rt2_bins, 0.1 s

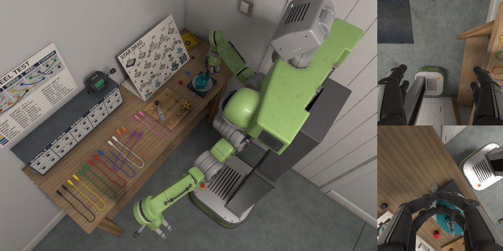R 454 -272 81, 0 0 -100, -82 58 0, 0, tips 18 -8 143, 18 4 142, -18 14 146, -18 -15 145. L 151 567 152, 1 -1 -100, 100 0 1, 126, tips 18 74 147, 18 -74 147, -18 -74 147, -18 74 147. Base. Camera -26 639 1309, 26 -39 -88, -79 -62 4

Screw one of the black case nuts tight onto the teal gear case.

0 127 130 128 128 128 92 255 128 126 129 128 131 130 128 130 129 128 125 129 128 128 128 128 128 128 0 128 128 128 128 128 128 128 128 128 128 128 128 128 128 128
